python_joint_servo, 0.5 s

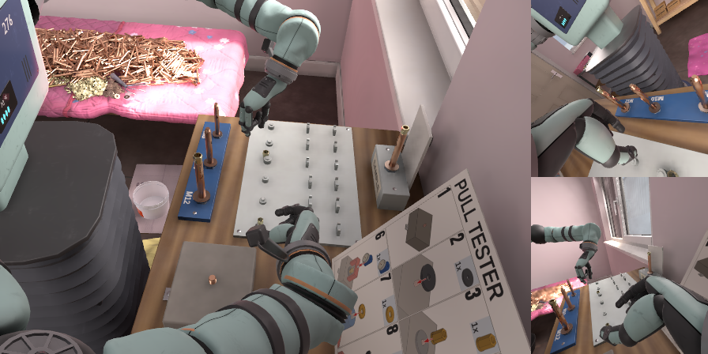R joints 86 69 -106 96 -9 45 122, 445 -133 171, -53 62 -57, 76 65 0, 21, tips 13 16 105, 12 62 105, 5 37 62. L joints 66 50 -63 84 -99 105 52, 442 158 109, -1 -1 -100, 75 67 -1, 14, tips 13 -21 104, 13 -59 106, 5 -36 62. Torso joints 262. Base. Camera 387 -512 668, 8 68 -72, 100 -8 4
right.servo_j([1.508, 1.197, -1.858, 1.684, -0.149, 0.791, 2.128])
right.gripper.move(0.021)
right.move_thumb(0.013, 0.016, 0.105)
right.move_index(0.012, 0.062, 0.105)
right.move_middle(0.005, 0.037, 0.062)
left.servo_j([1.150, 0.869, -1.097, 1.473, -1.733, 1.828, 0.902])
left.gripper.move(0.014)
left.move_thumb(0.013, -0.021, 0.104)
left.move_index(0.013, -0.059, 0.106)
left.move_middle(0.005, -0.036, 0.062)
torso.move(0.262)
base.move(0.000, 0.000, 0.000)

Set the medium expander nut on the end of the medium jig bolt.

right.servo_j([1.508, 1.197, -1.858, 1.686, -0.149, 0.790, 2.128])
right.move_index(0.012, 0.063, 0.105)
right.move_middle(0.005, 0.037, 0.063)
left.servo_j([1.131, 0.784, -1.179, 1.198, -1.749, 1.810, 0.679])
left.move_thumb(0.013, -0.020, 0.104)
left.move_index(0.013, -0.058, 0.105)
